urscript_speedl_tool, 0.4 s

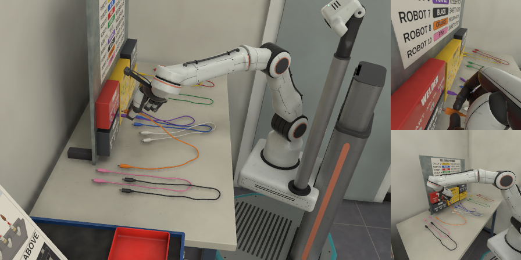R -149 756 1223, -46 89 4, 8 0 100, 0, tips 25 52 154, 27 79 156, 10 64 89, -14 61 79, -31 59 72. Base. Camera 918, 6 55 84, 99 -11 0

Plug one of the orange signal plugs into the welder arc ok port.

speedl(in_tool([0.005, 0.000, 0.002, -0.01, 0.00, 0.01]), a=5)
rq_move(255)
set_thumb([-0.002, -0.011, 0.005])
set_index([-0.002, 0.010, 0.005])
set_middle([0.000, 0.000, 0.000])
set_ring([0.000, 0.000, 0.000])
set_little([0.000, 0.000, 0.000])
set_base([0.000, 0.000, 0.000])
